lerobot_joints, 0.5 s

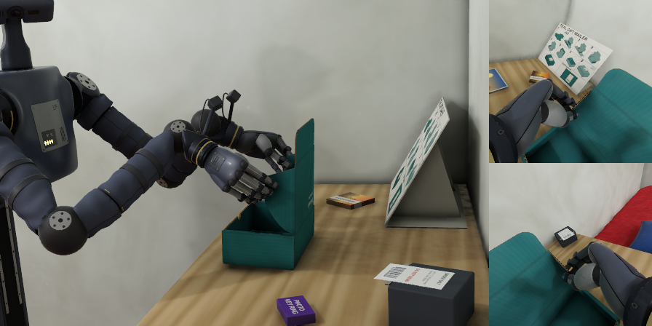R joints 48 19 -45 101 -7 -89 123, 679 -117 181, 73 36 -58, 44 -90 0, 3, tips 17 37 124, 21 58 126, 4 53 125, -12 47 120, -27 50 109. L joints 44 10 -39 99 -13 -87 116, 683 91 180, 72 -38 -58, -47 -88 0, 3, tips 17 -37 125, 22 -57 128, 4 -52 124, -12 -48 121, -27 -49 109. Torso joints 665. Base. Camera 975 -1390 510, -26 94 -21, 97 25 -6
{"right_j1.pos": 47.7, "right_j2.pos": 18.5, "right_j3.pos": -45.0, "right_j4.pos": 101.1, "right_j5.pos": -6.8, "right_j6.pos": -89.5, "right_j7.pos": 122.7, "right_grip.pos": 3, "right_thumb_x.pos": 17.3, "right_thumb_y.pos": 37.5, "right_thumb_z.pos": 124.3, "right_index_x.pos": 21.0, "right_index_y.pos": 57.5, "right_index_z.pos": 126.0, "right_middle_x.pos": 3.6, "right_middle_y.pos": 53.0, "right_middle_z.pos": 125.3, "right_ring_x.pos": -12.0, "right_ring_y.pos": 47.1, "right_ring_z.pos": 120.3, "right_little_x.pos": -27.4, "right_little_y.pos": 49.5, "right_little_z.pos": 109.2, "left_j1.pos": 43.7, "left_j2.pos": 10.4, "left_j3.pos": -38.8, "left_j4.pos": 98.7, "left_j5.pos": -13.4, "left_j6.pos": -87.1, "left_j7.pos": 115.5, "left_grip.pos": 3, "left_thumb_x.pos": 16.8, "left_thumb_y.pos": -37.0, "left_thumb_z.pos": 124.7, "left_index_x.pos": 21.9, "left_index_y.pos": -57.4, "left_index_z.pos": 127.5, "left_middle_x.pos": 4.0, "left_middle_y.pos": -52.4, "left_middle_z.pos": 123.9, "left_ring_x.pos": -12.2, "left_ring_y.pos": -48.3, "left_ring_z.pos": 120.6, "left_little_x.pos": -27.1, "left_little_y.pos": -49.3, "left_little_z.pos": 109.2, "t1.pos": 665.4, "forward.pos": 0.0, "left.pos": 0.0, "turn_left.pos": 0.0}

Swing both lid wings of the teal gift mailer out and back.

{"right_j1.pos": 46.1, "right_j2.pos": 27.2, "right_j3.pos": -40.3, "right_j4.pos": 104.4, "right_j5.pos": 7.6, "right_j6.pos": -76.4, "right_j7.pos": 112.2, "right_grip.pos": 23, "right_thumb_x.pos": 15.5, "right_thumb_y.pos": 28.5, "right_thumb_z.pos": 124.1, "right_index_x.pos": 20.5, "right_index_y.pos": 65.6, "right_index_z.pos": 125.3, "right_middle_x.pos": 3.6, "right_middle_y.pos": 62.5, "right_middle_z.pos": 124.9, "right_ring_x.pos": -12.0, "right_ring_y.pos": 61.9, "right_ring_z.pos": 121.2, "right_little_x.pos": -27.4, "right_little_y.pos": 64.8, "right_little_z.pos": 109.2, "left_j1.pos": 42.4, "left_j2.pos": 18.8, "left_j3.pos": -34.0, "left_j4.pos": 102.5, "left_j5.pos": 3.0, "left_j6.pos": -76.2, "left_j7.pos": 104.3, "left_grip.pos": 23, "left_thumb_x.pos": 15.2, "left_thumb_y.pos": -28.3, "left_thumb_z.pos": 124.3, "left_index_x.pos": 21.8, "left_index_y.pos": -67.6, "left_index_z.pos": 124.9, "left_middle_x.pos": 3.4, "left_middle_y.pos": -60.6, "left_middle_z.pos": 124.4, "left_ring_x.pos": -12.2, "left_ring_y.pos": -62.1, "left_ring_z.pos": 121.6, "left_little_x.pos": -28.1, "left_little_y.pos": -62.9, "left_little_z.pos": 109.7, "t1.pos": 665.4, "forward.pos": 0.0, "left.pos": 0.0, "turn_left.pos": 0.0}
